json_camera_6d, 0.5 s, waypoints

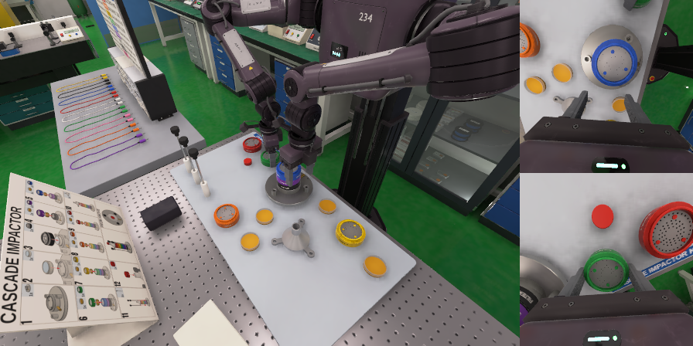R 42 -62 951, 8 71 70, -15 -69 71, 76. L 116 8 731, 7 71 70, 82 -45 37, 68. Base. Camera 652, -7 -71 -70
{"right": {"position": [0.042, -0.062, 0.951], "rotation": [-0.986, 0.159, -0.054, -0.149, -0.686, 0.712], "gripper": 0.076}, "left": {"position": [0.116, 0.008, 0.731], "rotation": [-0.574, -0.545, 0.612, 0.816, -0.446, 0.368], "gripper": 0.068}, "base": [0.000, 0.000, 0.000]}

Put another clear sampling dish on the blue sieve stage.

{"right": {"position": [0.042, -0.062, 0.950], "rotation": [-0.986, 0.160, -0.054, -0.150, -0.685, 0.713], "gripper": 0.066}, "left": {"position": [0.207, 0.073, 0.746], "rotation": [-0.573, -0.541, 0.616, 0.817, -0.443, 0.370], "gripper": 0.068}, "base": [0.000, 0.000, 0.000]}
